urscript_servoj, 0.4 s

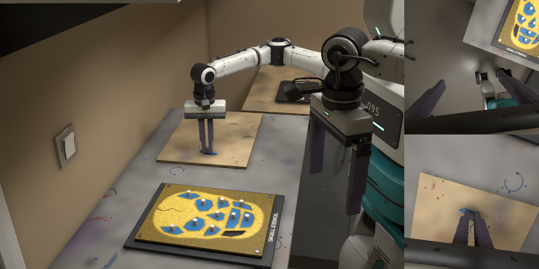R joints 92 71 -92 94 91 -89 -47, 454 -430 33, 0 0 -100, 94 -34 0, 11. L joints 152 45 -122 103 133 -98 49, 374 234 289, 0 0 -100, 0 -100 0, 128. Torso joints 369. Base. Camera 754 873 779, -19 -87 -46, -97 24 -6
servoj([1.6009, 1.2405, -1.6142, 1.6397, 1.5802, -1.5548, -0.8215]) # right
rq_move(233) # right
servoj([2.6519, 0.7796, -2.1216, 1.7937, 2.3204, -1.7069, 0.8555]) # left
rq_move(0) # left
set_torso([0.369])
set_base([0.000, 0.000, 0.0000])

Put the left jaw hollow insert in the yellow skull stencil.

servoj([1.6283, 1.2399, -1.6006, 1.6416, 1.5916, -1.5935, -0.8190]) # right
rq_move(255) # right
servoj([2.6506, 0.7834, -2.1234, 1.8012, 2.3173, -1.7018, 0.8576]) # left
set_torso([0.371])
set_base([0.000, 0.000, -0.0001])
